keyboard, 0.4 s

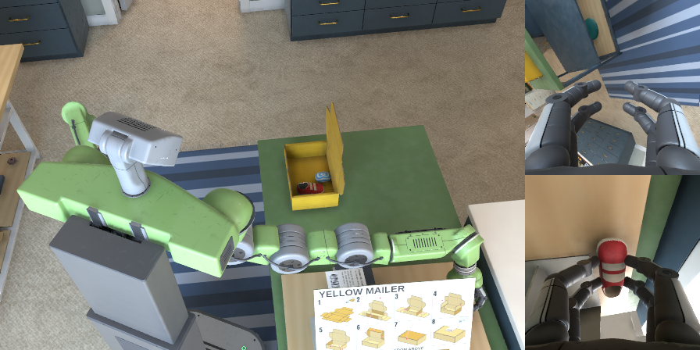R 521 1497 699, 15 95 -27, 99 -14 7, 32, tips 19 -24 146, 18 24 146, -18 22 146, -18 -21 146. L -562 1464 1333, 57 82 7, -80 53 29, 33, tips 18 24 146, 18 -24 147, -18 -24 146, -18 24 146. Base. Camera 2350, -4 78 63, 100 5 0

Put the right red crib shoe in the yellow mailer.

R> a1 r50 w20 x15 L> x1
